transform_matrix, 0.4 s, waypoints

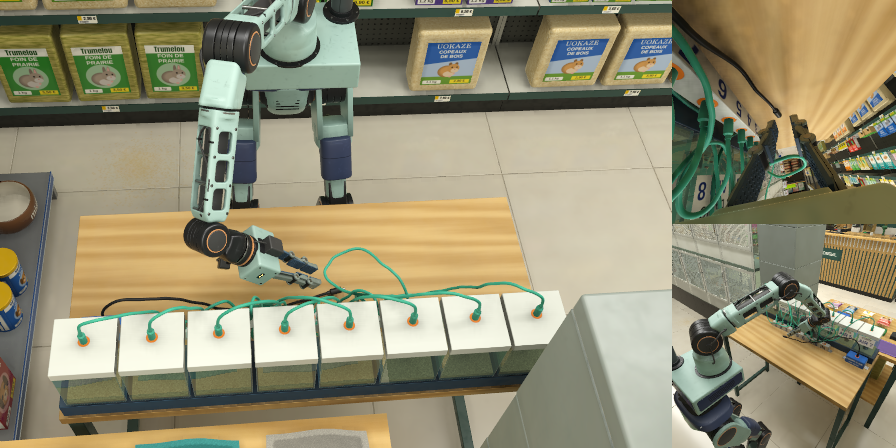R 582 13 870, -9 70 -70, -99 -12 0, 24. Camera 1407 -89 2280, -56 10 -82, 9 99 6
matrix: 0.083 -0.993 -0.086 0.582 -0.700 -0.119 0.705 0.013 -0.710 0.001 -0.704 0.870; gripper: 0.024

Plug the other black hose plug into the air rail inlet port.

matrix: 0.001 -1.000 -0.004 0.590 -0.703 -0.003 0.711 0.058 -0.711 0.002 -0.703 0.828; gripper: 0.027
